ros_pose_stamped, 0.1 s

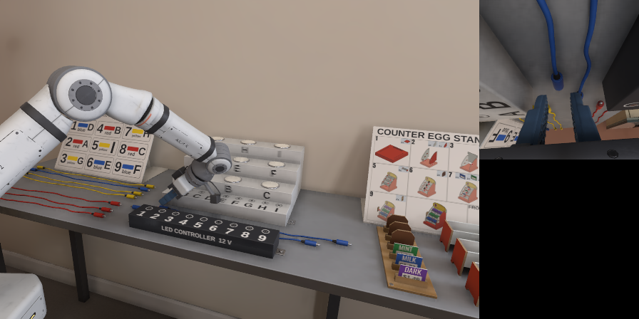R 399 442 39, -69 26 -67, -35 -94 0, 24. Base. Camera 585 -418 427, 3 96 -29, 100 -3 3
pose: {position: {x: 0.3991, y: 0.4420, z: 0.0388}, orientation: {x: -0.900, y: 0.163, z: 0.399, w: 0.074}}
gripper: {position: 0.0236}
base: {forward: 0.0000, left: 0.0000, turn_left: 0.000}

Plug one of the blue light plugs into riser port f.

pose: {position: {x: 0.3966, y: 0.4439, z: 0.0334}, orientation: {x: -0.900, y: 0.159, z: 0.399, w: 0.072}}
